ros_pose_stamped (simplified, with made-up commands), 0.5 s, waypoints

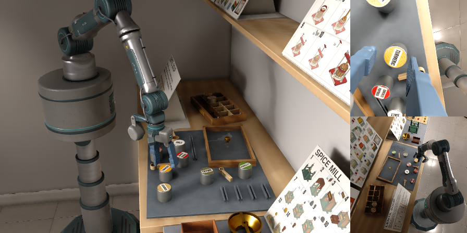R 355 -484 81, 0 1 -100, -83 56 0, 62. Base. Camera 323 -1680 847, 8 90 -43, 99 -10 -4
pose: {position: {x: 0.3549, y: -0.4843, z: 0.0812}, orientation: {x: -0.471, y: 0.882, z: 0.003, w: 0.001}}
gripper: {position: 0.0616}
base: {forward: 0.0000, left: 0.0000, turn_left: 0.000}

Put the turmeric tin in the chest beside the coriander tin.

pose: {position: {x: 0.3579, y: -0.4849, z: 0.0576}, orientation: {x: -0.470, y: 0.882, z: 0.003, w: 0.000}}
base: {forward: 0.0000, left: -0.0001, turn_left: 0.000}
